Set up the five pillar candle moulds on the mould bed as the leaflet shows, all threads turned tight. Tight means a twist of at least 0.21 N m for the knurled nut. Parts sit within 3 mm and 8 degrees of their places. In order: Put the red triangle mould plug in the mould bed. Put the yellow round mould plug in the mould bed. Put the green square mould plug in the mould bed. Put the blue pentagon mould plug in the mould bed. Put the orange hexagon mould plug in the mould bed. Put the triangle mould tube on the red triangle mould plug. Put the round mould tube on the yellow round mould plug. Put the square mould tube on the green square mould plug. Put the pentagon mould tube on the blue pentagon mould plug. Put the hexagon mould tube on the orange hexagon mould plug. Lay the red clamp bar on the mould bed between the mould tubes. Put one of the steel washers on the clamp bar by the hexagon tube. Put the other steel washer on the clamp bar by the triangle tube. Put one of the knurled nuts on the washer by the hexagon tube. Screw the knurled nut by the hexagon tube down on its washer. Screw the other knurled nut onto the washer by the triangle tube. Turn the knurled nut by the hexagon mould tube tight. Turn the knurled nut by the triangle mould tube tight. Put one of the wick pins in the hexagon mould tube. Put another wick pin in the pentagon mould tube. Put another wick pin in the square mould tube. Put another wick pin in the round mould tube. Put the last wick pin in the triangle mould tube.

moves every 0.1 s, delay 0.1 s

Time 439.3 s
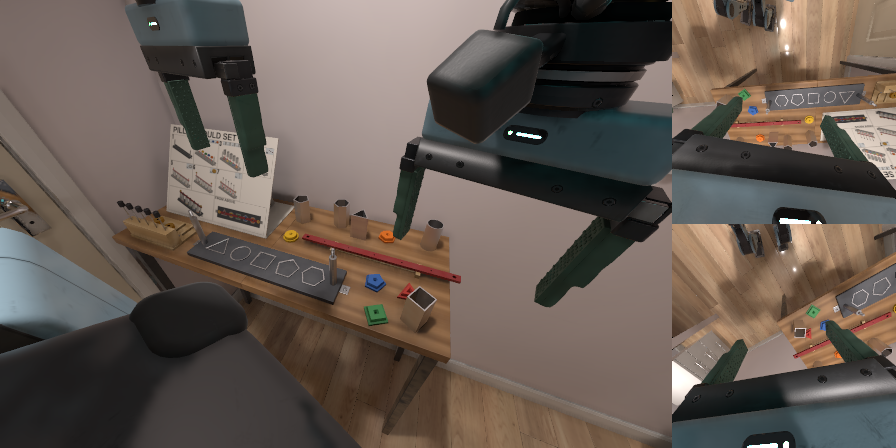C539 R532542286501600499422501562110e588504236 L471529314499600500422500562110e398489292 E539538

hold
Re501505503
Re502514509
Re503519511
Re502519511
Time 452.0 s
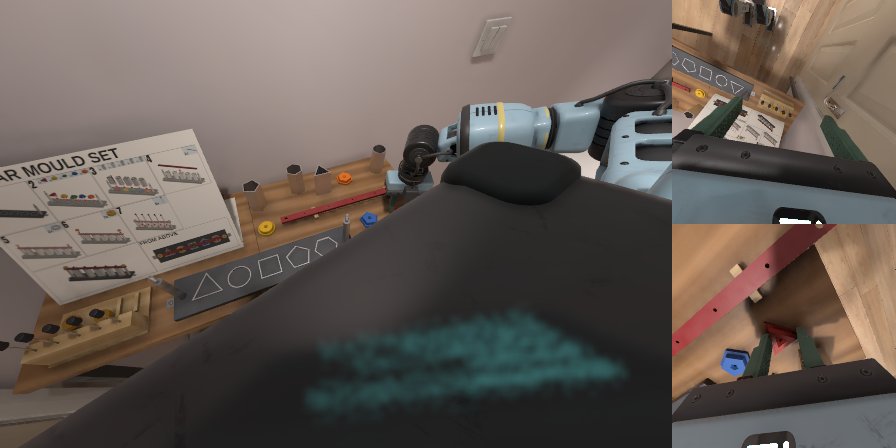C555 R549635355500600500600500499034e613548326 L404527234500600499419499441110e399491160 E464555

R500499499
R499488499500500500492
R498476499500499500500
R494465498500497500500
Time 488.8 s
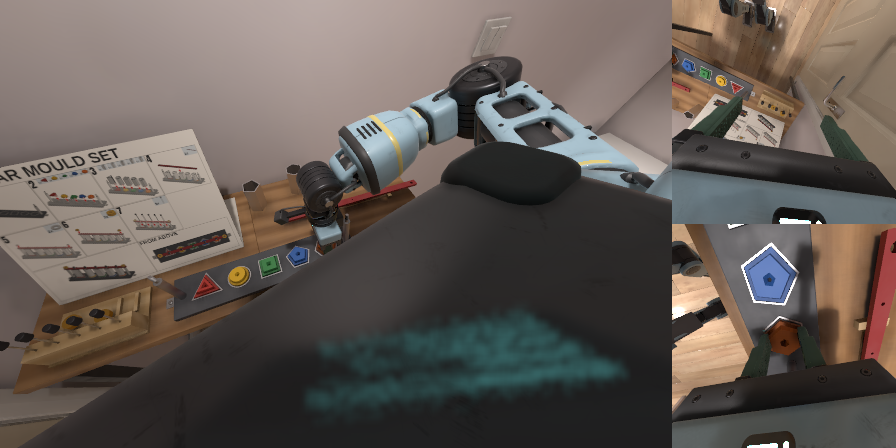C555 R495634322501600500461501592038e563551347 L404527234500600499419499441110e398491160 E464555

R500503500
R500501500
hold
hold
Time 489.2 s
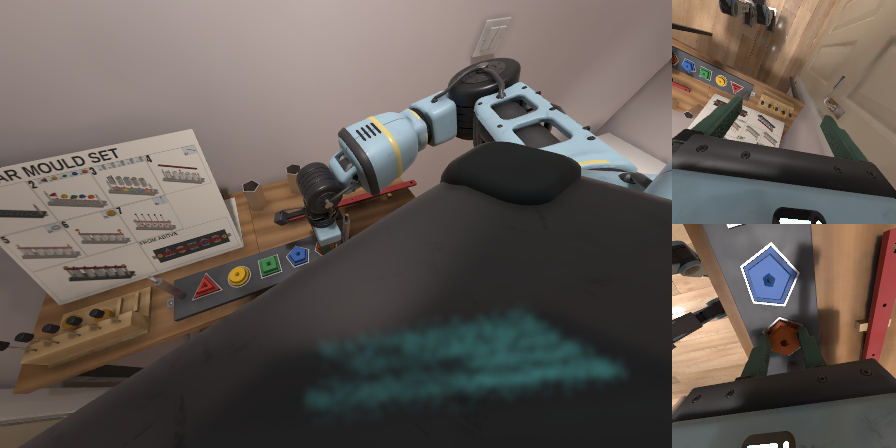C555 R495634322501600500462501592038e563551347 L404527234500600499419499441110e398491160 E464555

hold
R500501500500500500518
hold
hold
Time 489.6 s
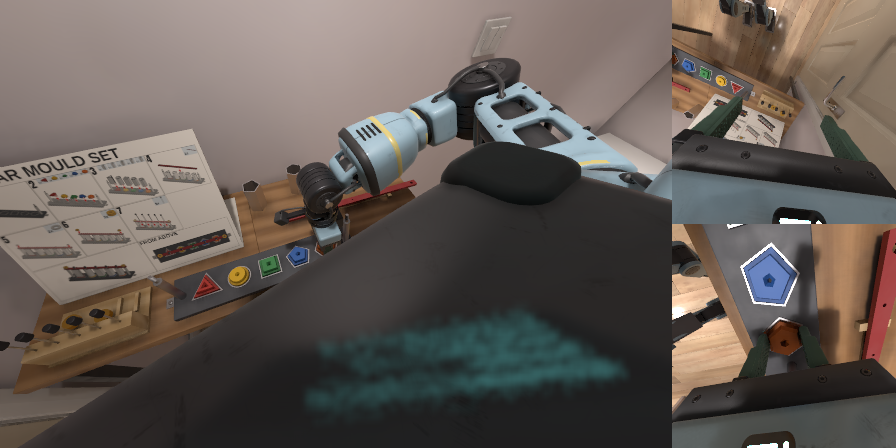C555 R495634322501600500462501592057e563551347 L404527234500600499419499441110e398491160 E464555

hold
R500493500
R500483500
R500478504500498500500
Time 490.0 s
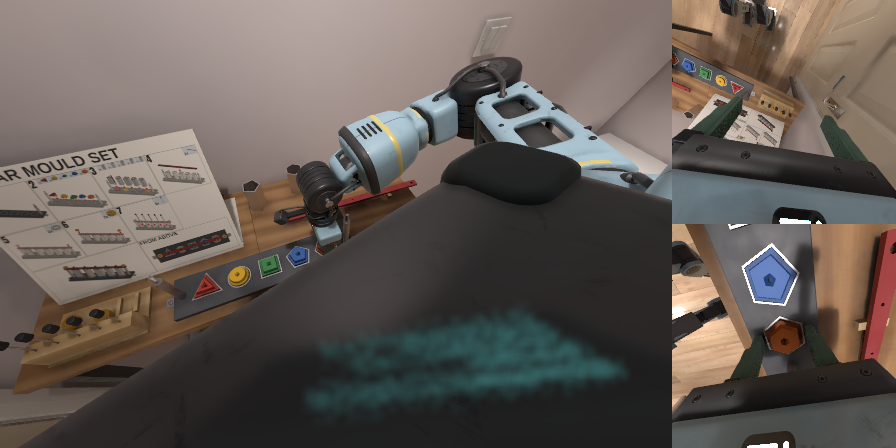C555 R495630322501600500462501592056e564549347 L404527234500600499419499441110e399491160 E464555

R500480509500495500500
R500482520500490500500
R500483533500483500500
R499483542500478500500
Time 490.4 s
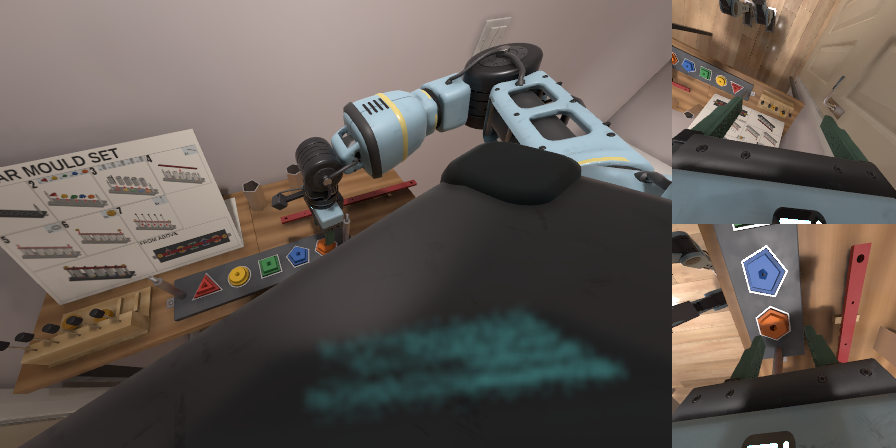C555 R495622331501600500447500585056e567544347 L404527234500600499419499441110e399491160 E464555

R499484546500476500500
R499486547500475500500e502491500
R499488548500474500500e498492500
R499489548500474500500
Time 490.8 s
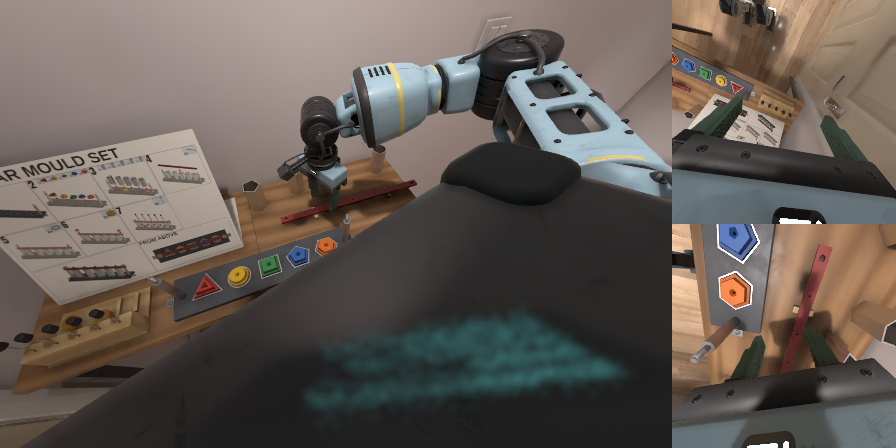C555 R495616352501600499420501560056e569541346 L404527234500600499419499441110e399491160 E464555

R499489548500474500500
R499493544500476500500
R499495539501479500500
R499499529501484500500
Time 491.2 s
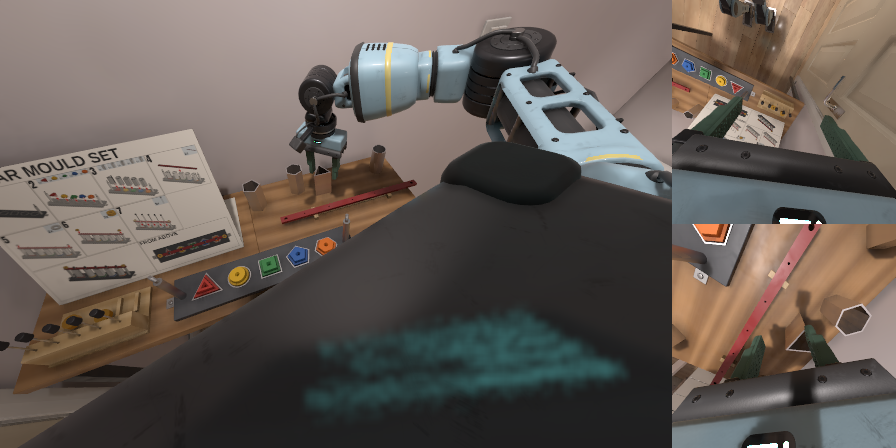C555 R494612372501600499404501528056e565541347 L404527234500600499419499441110e398491160 E464555

R500503519501490500500
R500504511501494500500
hold
hold
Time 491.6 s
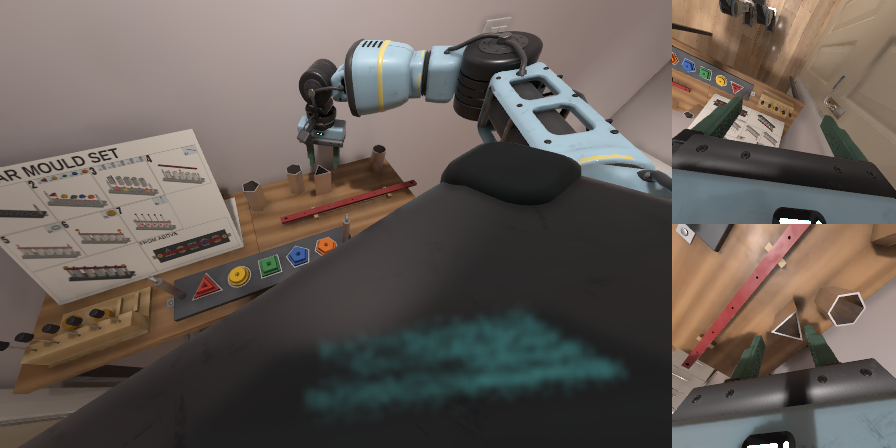C555 R494613377501600500402501517056e562542347 L404527234500600499419499441110e398491160 E464555

hold
R499509500500500500500
R498517500500499500500
R499521500
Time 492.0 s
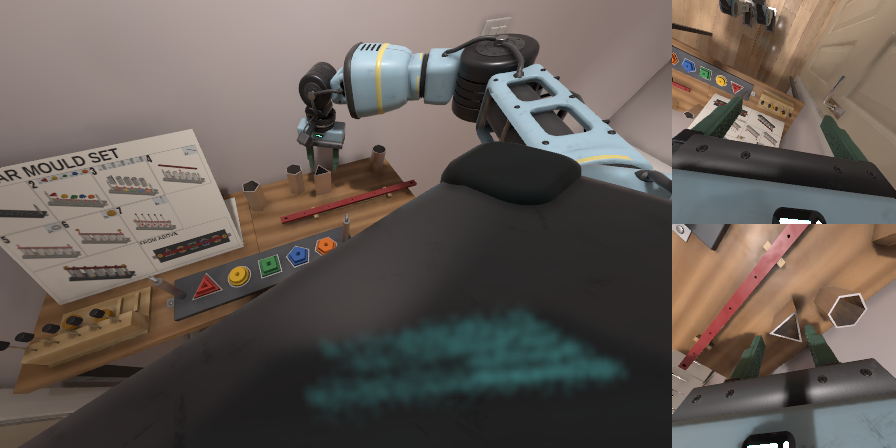C555 R493617377501600500401501517056e562544347 L404527234500600499419499441110e398491160 E464555

R499518501
R500514500
R500509500
R500505500
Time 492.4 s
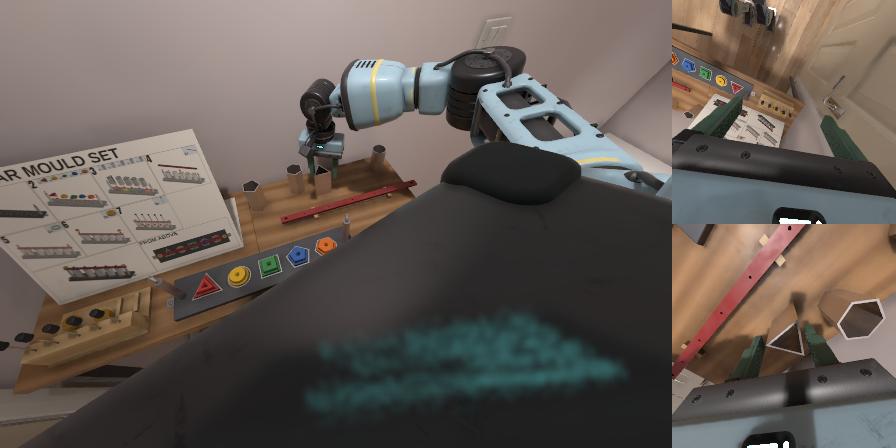C555 R493623377501600500401501516056e561547347 L404527234500600499419499441110e398491160 E464555

hold
hold
R500500500500500500479
hold
hold
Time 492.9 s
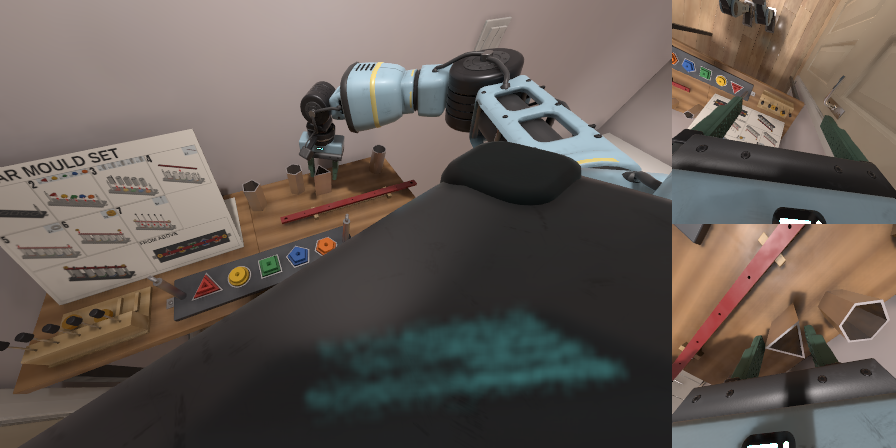C555 R493624377501600500401501516045e560547347 L404527234500600499419499441110e398491160 E464555

hold
R499498499
R498492497500502500500
R494484493500505500500
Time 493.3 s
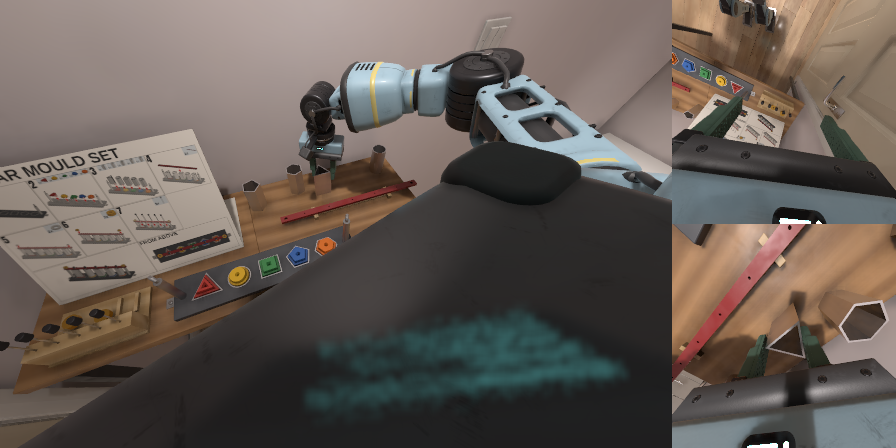C555 R493622377501600500402501518044e561547347 L404527234500600499419499441110e398491160 E464555

R487483484500511500500e495488500
R479484474500518500500
R472487466500524500500
R469491462499527500500
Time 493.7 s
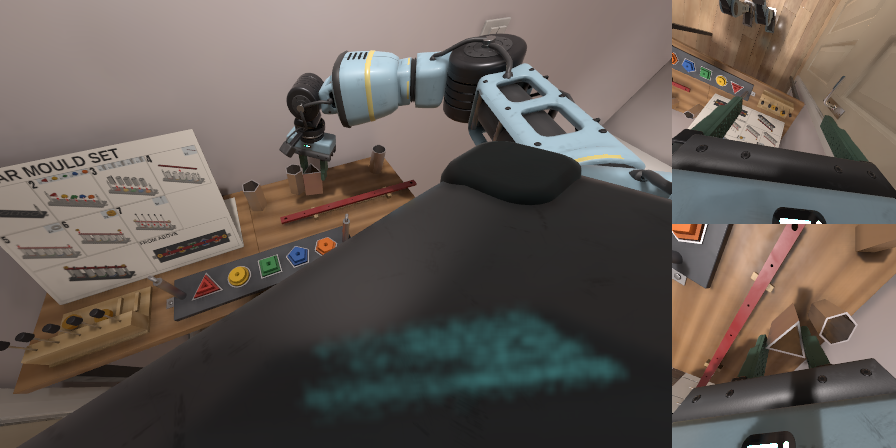C555 R484616367501600500409501542044e556542347 L404527235500600499419499441110e398491160 E464555

R468493461499528500500
R468493460500528500500
R468495460500529500500e471493497
R468496461500529500500
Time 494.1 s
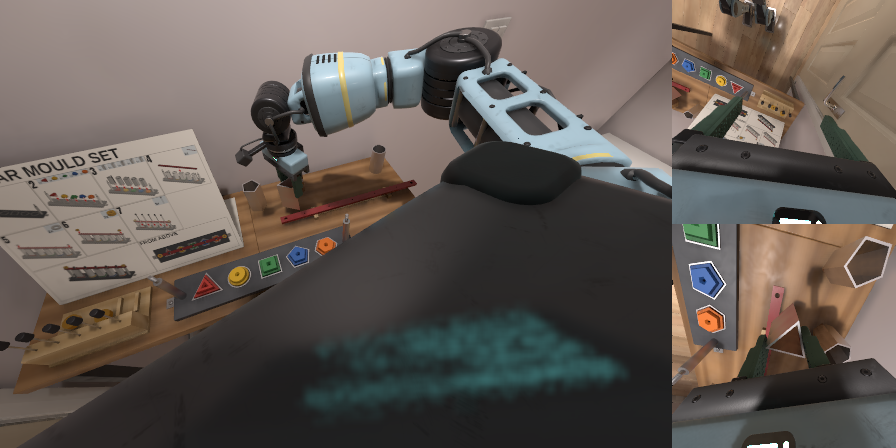C555 R470613349501600500435501576044e545540346 L404527234500600499419499441110e398491160 E464555

R468497461500528500500
R467497461500528500500
R468498460500529500500
R468499460500529501500
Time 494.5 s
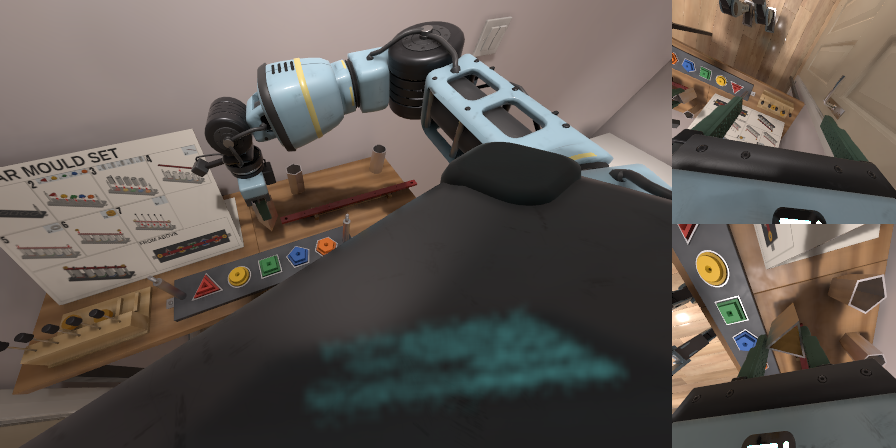C555 R456611331502600500474500596044e530539342 L404527234500600499419499441110e399491160 E464555

R468500461500529501500
R468500461500529500500e462498482
R468500460500529500500e462497479
R468500460500528500500
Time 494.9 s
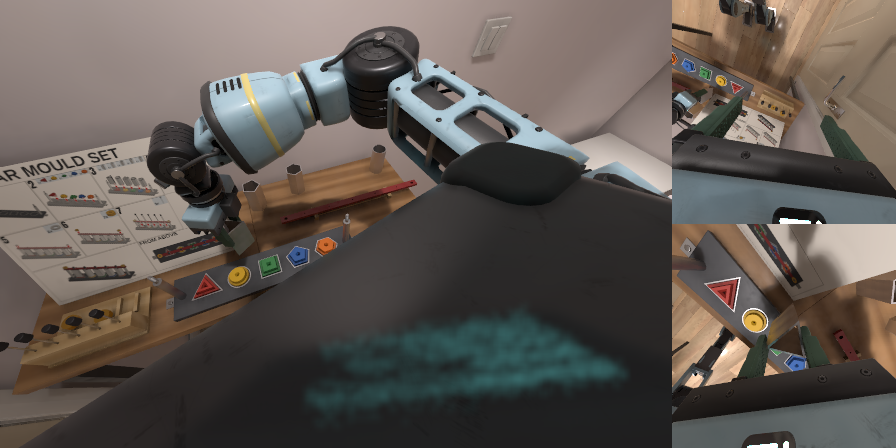C555 R442611313501600500518499598044e513539334 L404527234500600499419499441110e399491160 E464555

R468502461500528500500
R470503463500527500500
R476503470500522500500
R482503478500516501500
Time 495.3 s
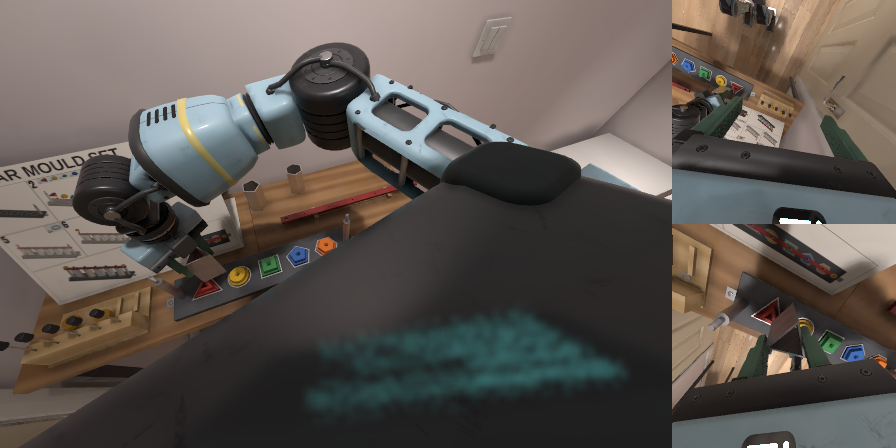C555 R429613298502600500554499584044e499540323 L404527234500600499419499441110e399491160 E464555

R489505487500510501500
R496506495500504500500
R499505499
hold
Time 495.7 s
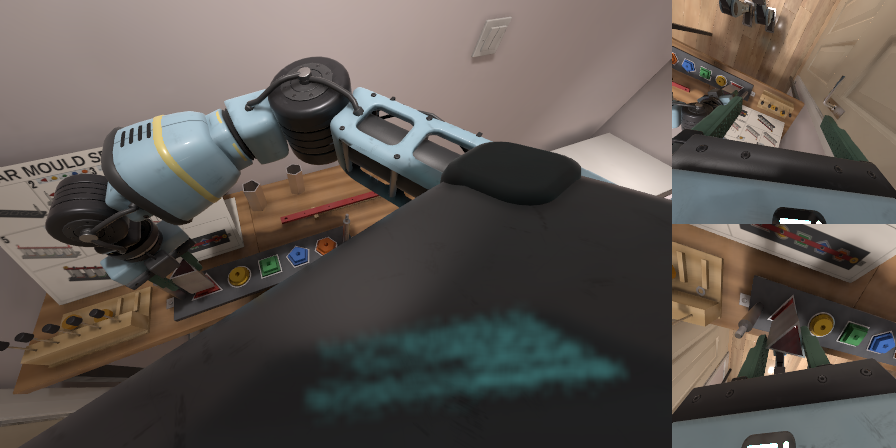C555 R426615294501600500561499579044e496542320 L404527234500600499419499441110e399491160 E464555

R500500500500500500500
hold
R500500500
R500504500
R500507499
R500509499
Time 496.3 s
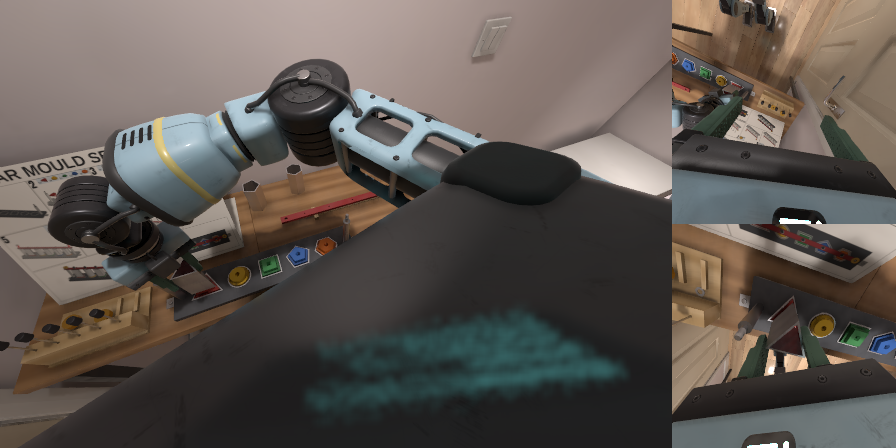C555 R426616294501600500561499579044e496543320 L404527234500600499419499441110e398491160 E464555

R499508500
R500504500
R500502500
hold
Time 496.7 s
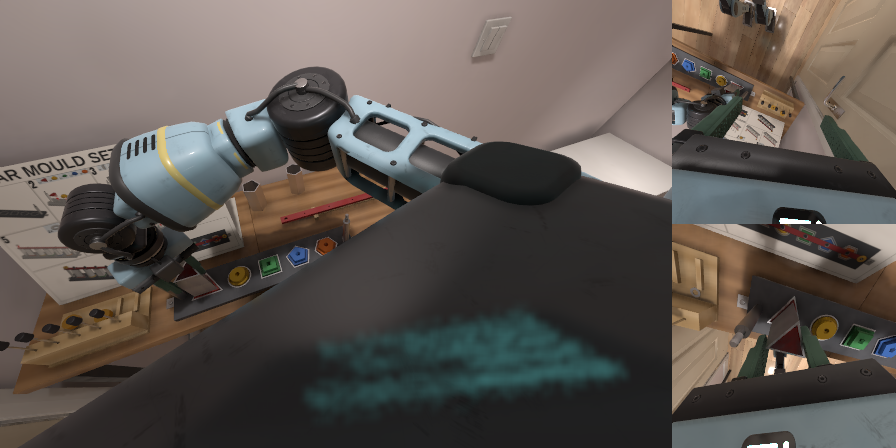C555 R426618294501600500561499579044e495544319 L404527234500600499419499441110e398491160 E464555

hold
R500502500500500500512
hold
hold
hold
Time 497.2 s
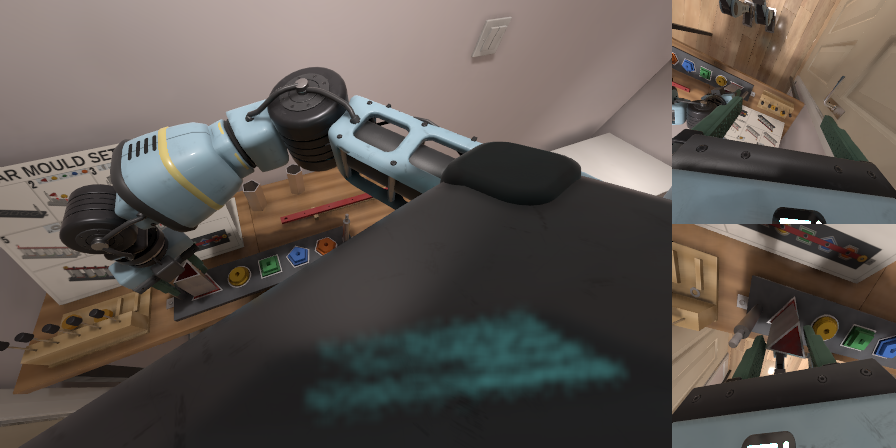C555 R426619294501600500561499579056e496544319 L404527234500600499419499441110e399491160 E464555

R500493500
R500483500
R503477503500499500500
R508479507500498500500
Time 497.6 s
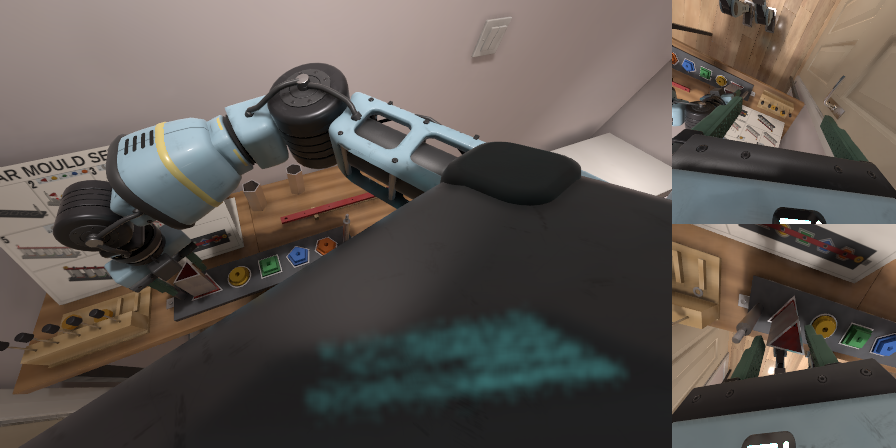C555 R426614294501600501561499579056e496541320 L404527234500600499419499441110e399491160 E464555

R517483516500497500500
R526487526500495500500
R533491533500493500500
R537493536500492500500
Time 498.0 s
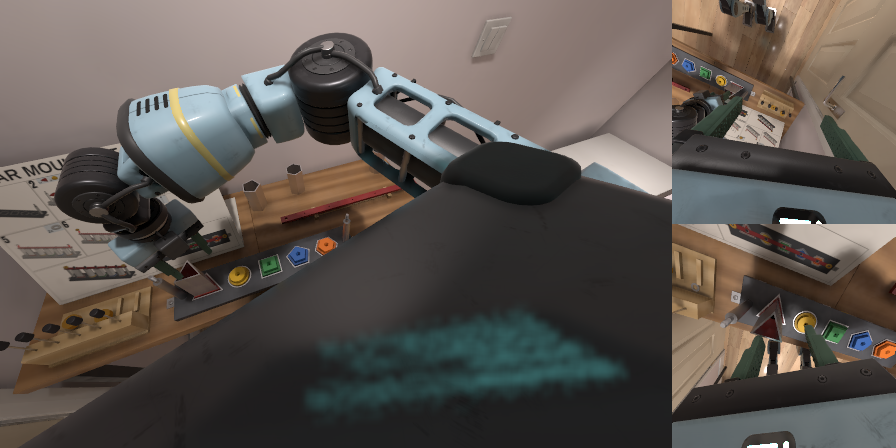C555 R435607302501600501556499583056e508536330 L404527234500600499419500441110e399491160 E464555

R538495537500493500500
R538497537500493499500e541494522
R538499536500492499500e541495518
R538499536500492500500e542498516
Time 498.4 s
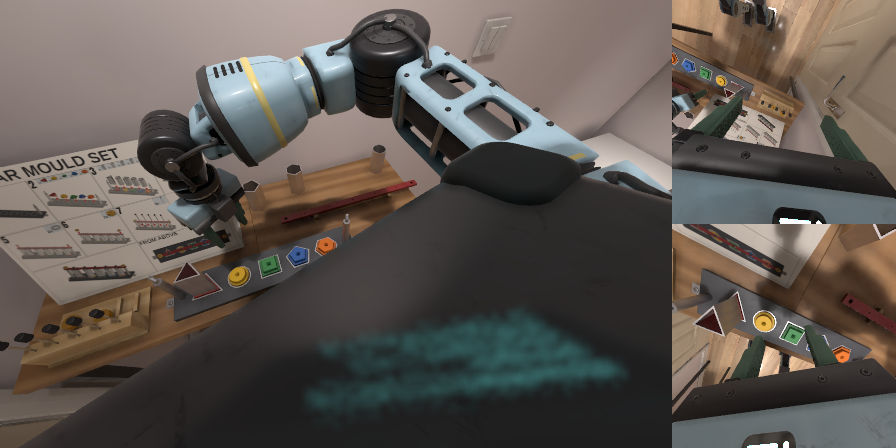C555 R452605319501600501546499589056e526534340 L404527234500600499419500441110e399491160 E464555

R538499537500493500500e543499514
R538502537500493499500e542501511
R538500537500492500500e541501508
R537500536500492500500e540501505
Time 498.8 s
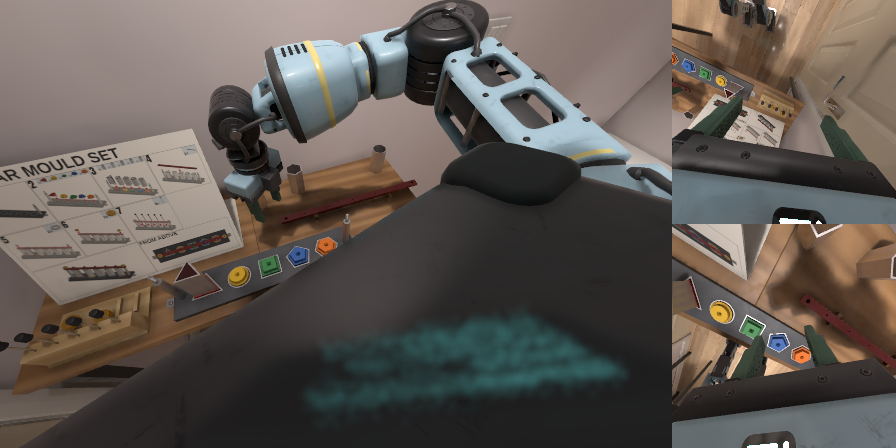C555 R469605335501600500535499594056e546534345 L404527234500600499419500441110e399491160 E464555

R538502537500493499500e538504504
R538502537500493500500e537503502
R538503537500493500500e536503500
R537501537500493500500e532504498
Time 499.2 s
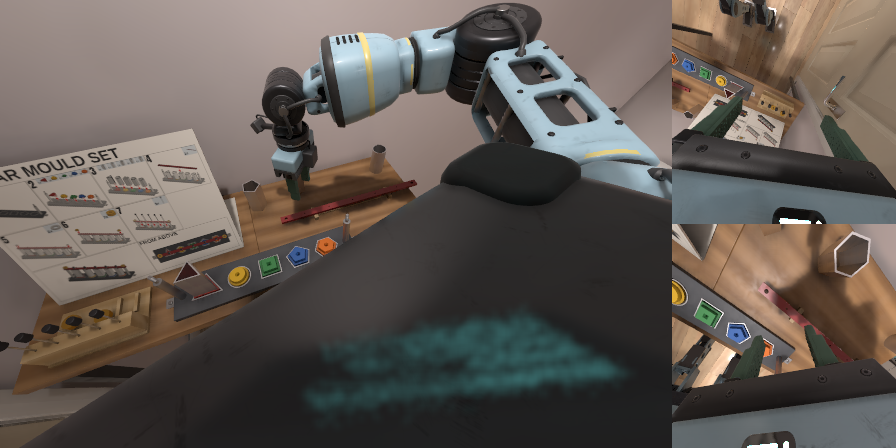C555 R486606351500600500524500597056e563535346 L404527234500600499419500441110e399491160 E464555

R538503536500492500500e529505497
R538503536500492500500e528504496
R538503537500493500500e526503495
R538504537501493500500
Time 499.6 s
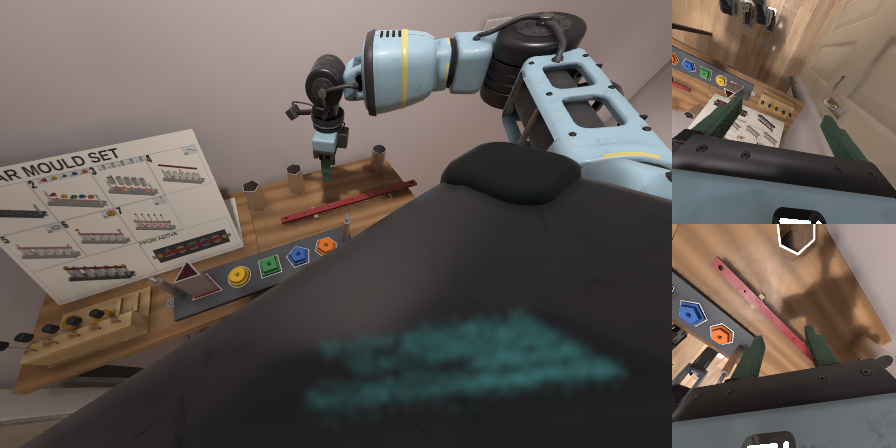C555 R502607368500600499513501599056e575537345 L404527234500600499419500441110e399491160 E464555

R537504536501492500500
R537504536500492500500
R538504537500492499500
R538505537500492499500
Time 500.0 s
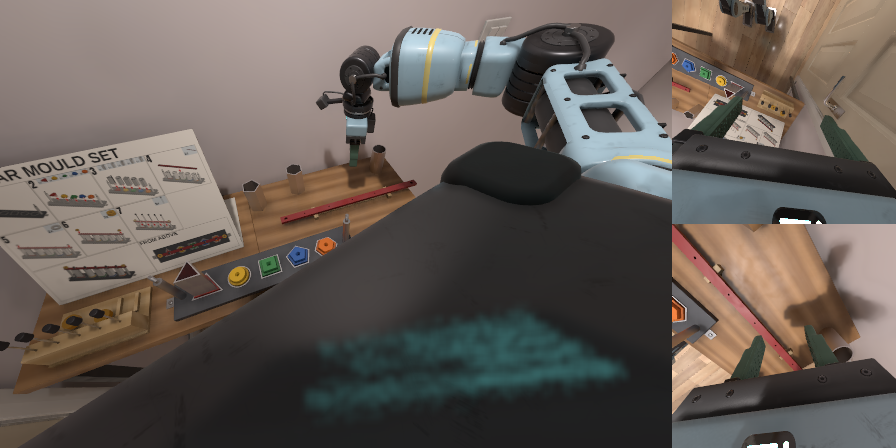C555 R519609385500600499501501600056e583540343 L404527234500600499419500441110e398491160 E464555

R535505535500493500500
R533506532501494500500
R526506526501495500500
R517507517500496500500
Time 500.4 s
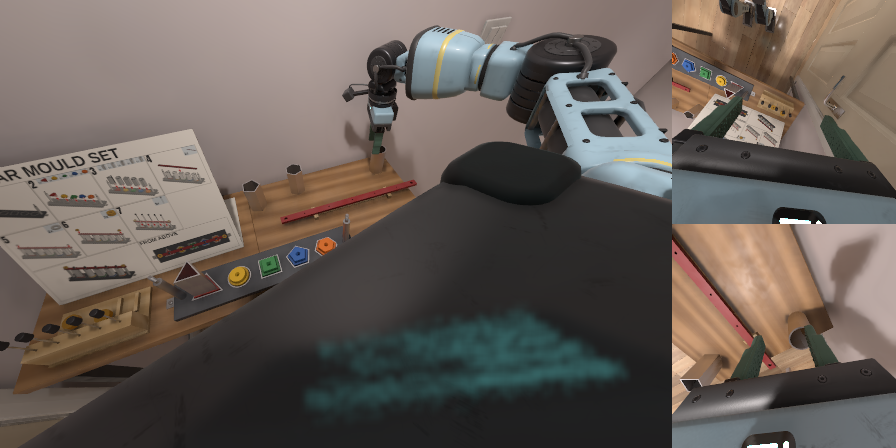C555 R534611399500600499491501600056e584543343 L404527234500600499419499441110e398491160 E464555

R509507509e497500501
R503503503501499500500
hold
hold
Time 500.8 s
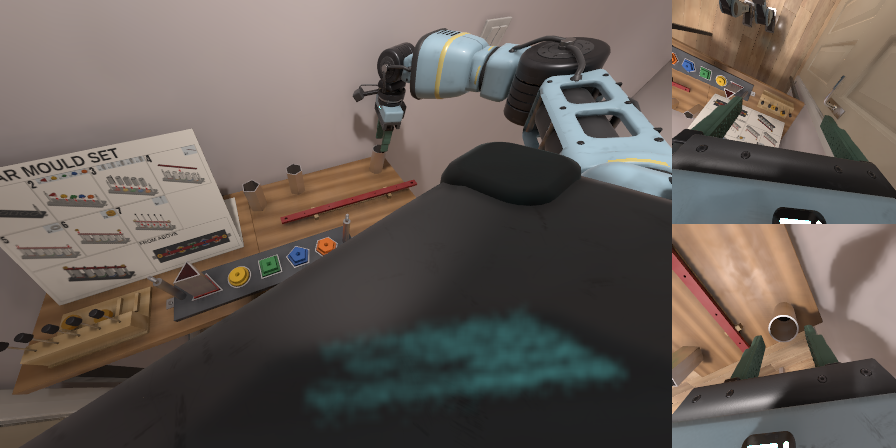C555 R537613403500600500488500599056e584542343 L404527234500600499419499441110e399491160 E464555

hold
R499509500
R499517500
R499520499
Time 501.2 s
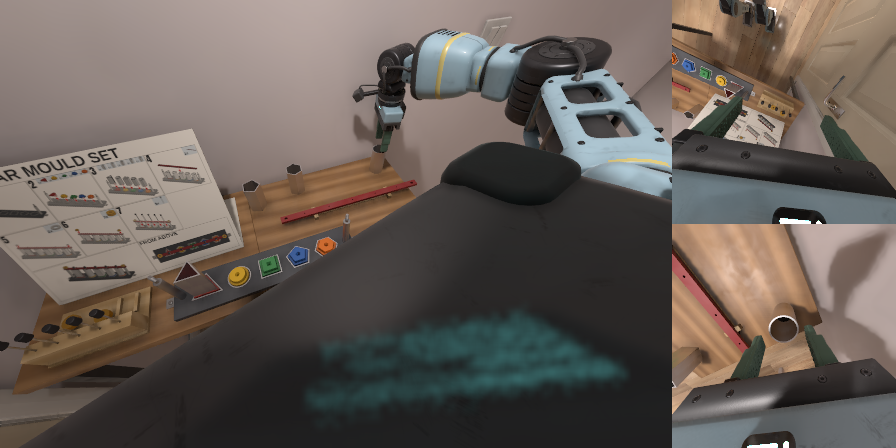C555 R537616403500600500488500599056e583544343 L404527234500600499419499441110e399491160 E464555

R500518500
R500514500
R500509500
R500505500
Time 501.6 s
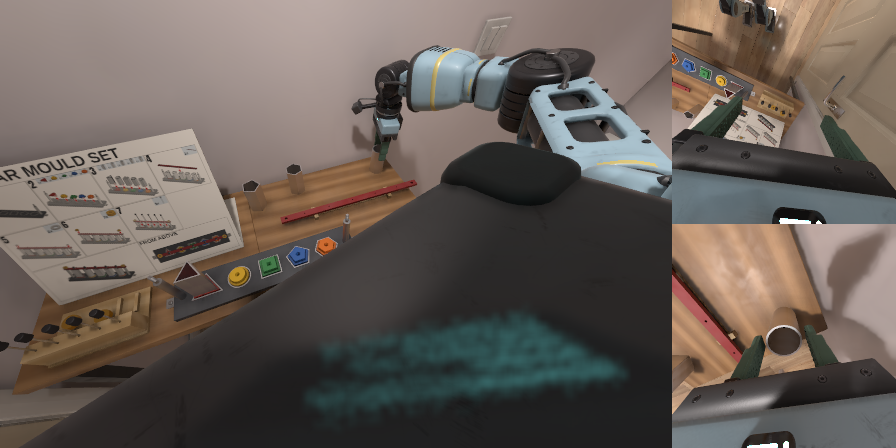C555 R537623403500600500488500599056e582546343 L404527234500600499419499441110e399491160 E464555

hold
hold
hold
R500500500500500500479
hold
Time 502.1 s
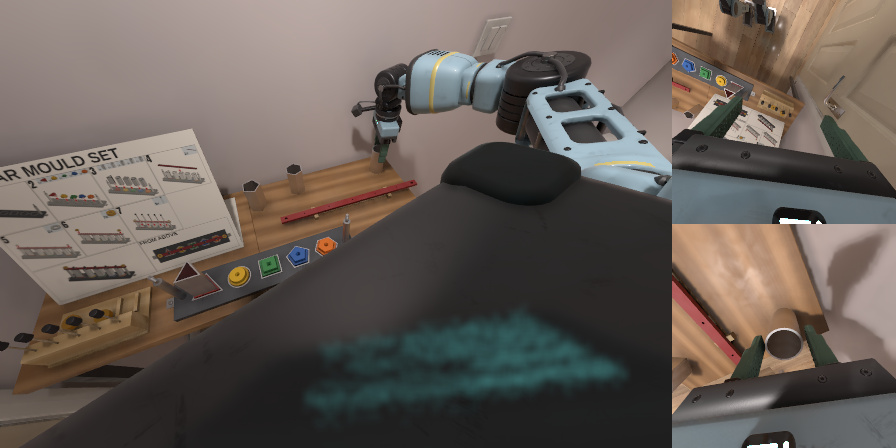C555 R537624403500600500488500599056e582547343 L404527234500600499419499441110e399491160 E464555

hold
hold
R498496498
R495489495500498500500
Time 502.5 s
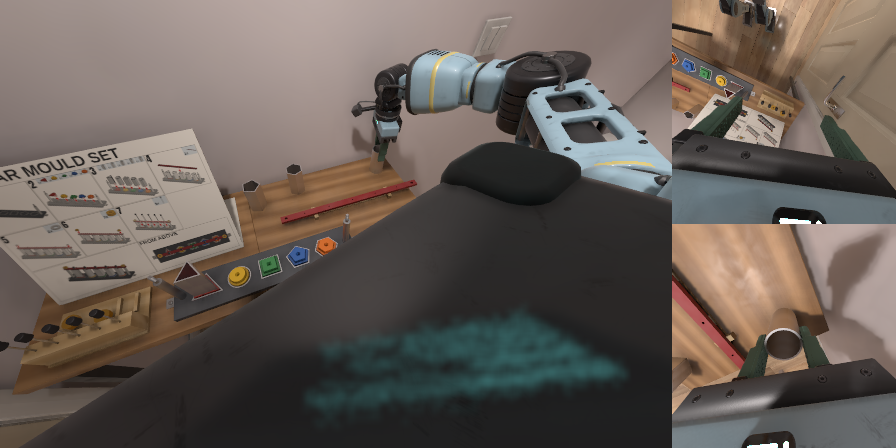C555 R537623403500600500488500599044e582546343 L404527234500600499419499441110e399491160 E464555

R488486488500494500500
R479487477500489500500
R471490468500486500500
R466491464500484500500
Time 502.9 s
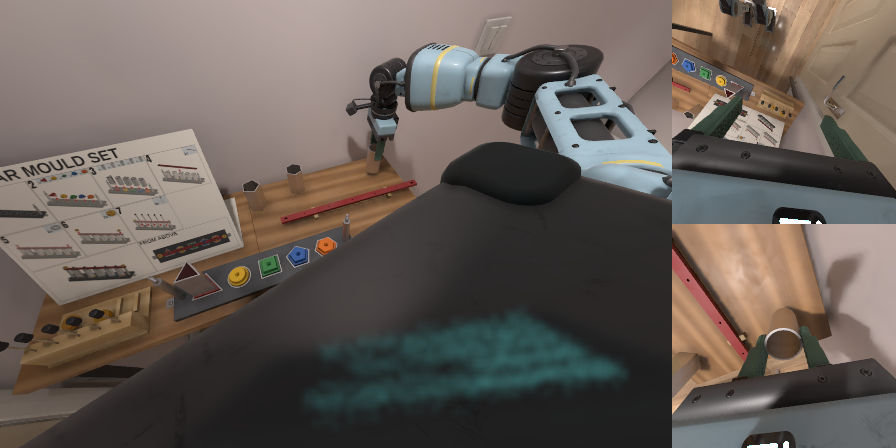C555 R530618395500600500476500597044e584544343 L404527234500600499419499441110e399491160 E464555

R464493462499483500500e493492502
R463494462499483500500
R464495461499483500500
R464496461500483500500
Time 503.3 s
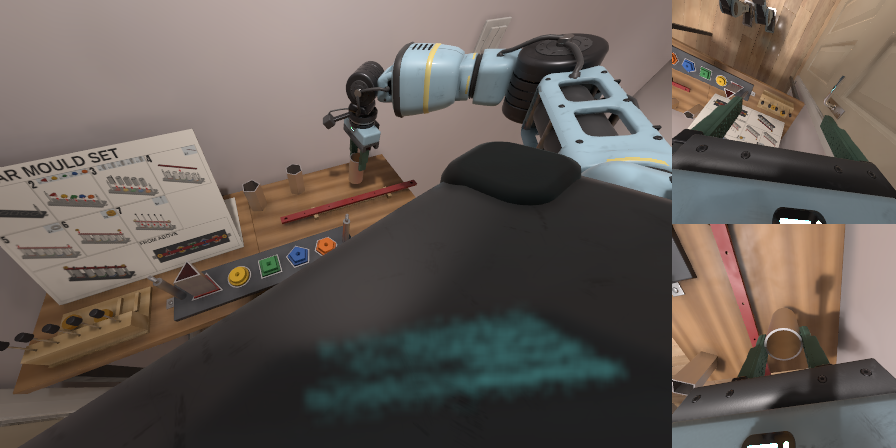C555 R514615378500600500452500587044e580541344 L404527234500600499419499441110e398491160 E464555

R464496462500483500500
R464496462500482500500
R464497461499482500500e474495505
R464497461499483500500e471494504
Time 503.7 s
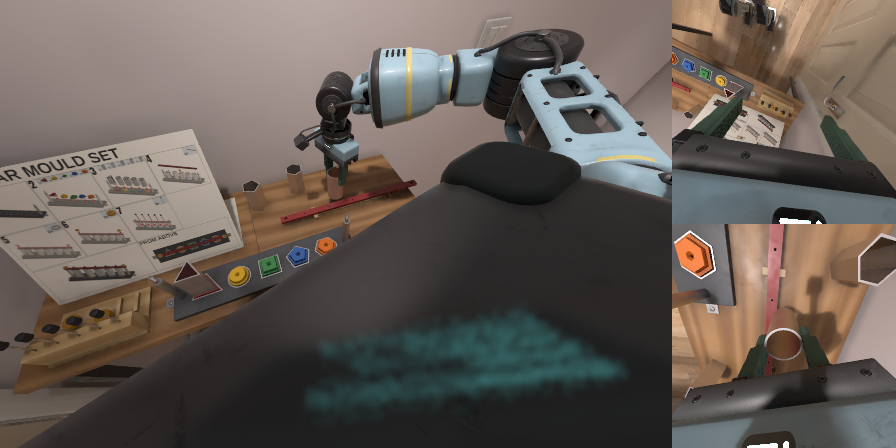C555 R498614361501600500430501571044e570540346 L404527234500600499419499441110e398491160 E464555

R463497461500483500500e468497503
R463498461500483500500e466498502
R464499462499483500500e464499501
R464498462500482501500e463499499
